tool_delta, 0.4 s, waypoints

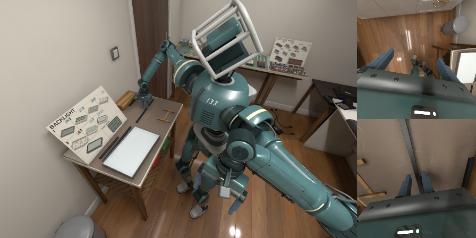R -222 842 1013, 0 100 0, -95 0 30, 26. L 132 498 191, -14 97 -19, -79 1 61, 110. Base. Camera 884, 4 69 72, 100 -5 0

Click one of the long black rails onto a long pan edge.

R500499529499501500500 L500500500 B500500500
